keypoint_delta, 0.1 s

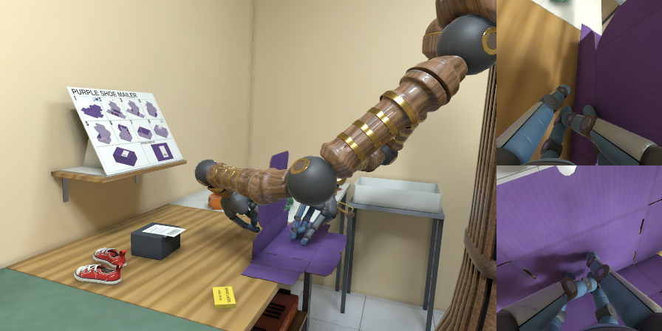R 214 443 1238, -41 91 -7, -91 -41 -8, 0, tips 0 27 160, 26 5 189, -1 36 190, -33 8 189. L 52 383 1242, 60 64 48, 50 -77 40, 0, tips 0 -28 160, 32 -5 190, -1 -35 190, -29 -5 189. Base. Camera 471, 1 16 99, 100 -3 0

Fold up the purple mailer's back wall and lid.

R507515490480493509481489514t500500499i507500501m500498500r493493501 L511498505497508496496507496t500499499i500500500m500502500r494502502 B500500500
